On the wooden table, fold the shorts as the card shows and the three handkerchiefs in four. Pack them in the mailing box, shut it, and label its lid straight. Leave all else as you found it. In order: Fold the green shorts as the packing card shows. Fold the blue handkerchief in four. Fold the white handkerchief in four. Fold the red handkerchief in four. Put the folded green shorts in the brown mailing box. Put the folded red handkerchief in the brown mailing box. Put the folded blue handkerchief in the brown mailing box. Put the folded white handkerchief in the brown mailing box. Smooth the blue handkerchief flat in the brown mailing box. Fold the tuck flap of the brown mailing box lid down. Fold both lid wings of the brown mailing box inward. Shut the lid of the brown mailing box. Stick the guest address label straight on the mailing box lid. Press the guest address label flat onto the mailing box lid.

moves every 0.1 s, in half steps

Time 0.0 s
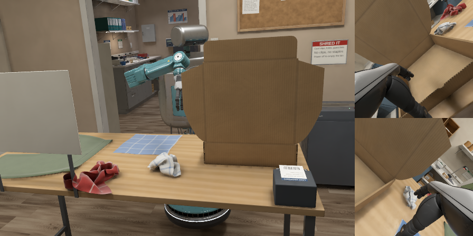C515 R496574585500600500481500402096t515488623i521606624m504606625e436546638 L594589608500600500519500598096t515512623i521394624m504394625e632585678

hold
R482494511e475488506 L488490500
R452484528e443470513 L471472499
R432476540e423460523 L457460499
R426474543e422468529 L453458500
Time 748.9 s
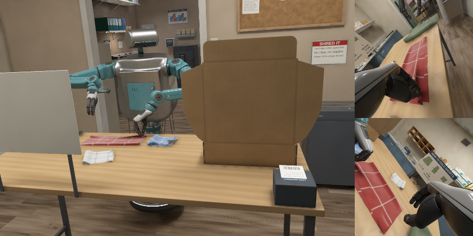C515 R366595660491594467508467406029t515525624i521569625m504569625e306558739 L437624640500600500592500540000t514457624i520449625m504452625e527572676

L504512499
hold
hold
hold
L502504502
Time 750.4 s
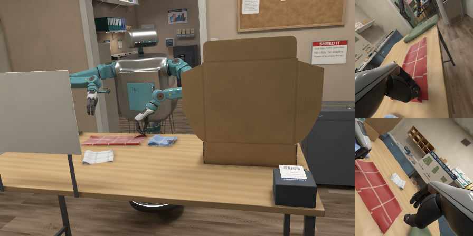C515 R366595660491594467508467406029t515525624i521569625m504569625e306558739 L439622642500600500591500540000t514457624i520449625m504452625e528571677

L485468507
L481466509
L481466509
L483464509
L483466509m501502499
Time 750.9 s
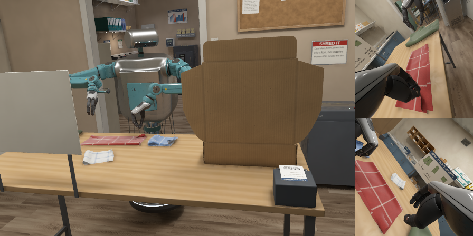C515 R366595660491594467508467406029t515525624i521569625m504569625e306558739 L434613644500600500591500540000t514457624i520449625m504452625e526569674

L489480506
hold
hold
L500500500
hold
R496502499504492499500t500499500i500501500m500501500 L490498504500502500500t502492497i500507498m500501499
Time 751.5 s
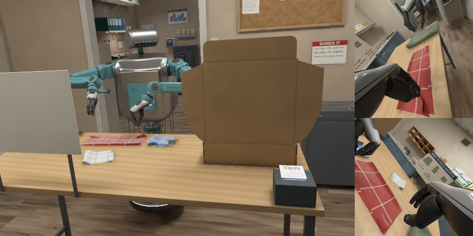C515 R366595660491594467508467406029t515525624i521569625m504569625e306558739 L433611645500600500591500540000t514457624i520449625m505451625e525568674

R489504496508480501500 L476494512500508502500t501497499i500502499m500497500
R483506493510472500500 L463492520498512502500t501504500i501496500m499493500
R481506493510468500500 L459492523498514502500t500507501i501490501m499491501
R481504493510468500500t500499500m500501500 L461492523498514502500t500506501i500495500m500494501e474496488
R480504491510468498500 L463492520499514504500t500506501i500495500m500494501
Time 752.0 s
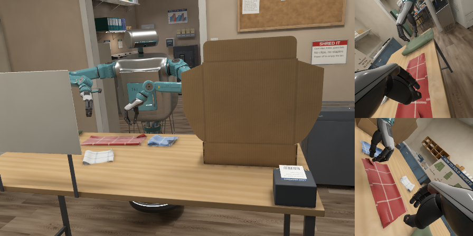C515 R362597659498597474531476408031t515524624i521570625m504570625e303554745 L424609649498600499595502531005t515463624i521442626m504443626e519568671

R482504491510468498500t500499500i500501500 L461490521499514504500t500505500i500498499m500496500
R482506491510468500500 L459490523501512504500t500505500i500496500m500496500
R482506491510468500500t500499500 L459490523501512504500i500497500
R482506491510470500500e504486485 L461492523499514504500t500503500i500497500m500497500
R483506493510470500500i500501500m500501500 L461492521499514504500t501504500i500496500m500496500
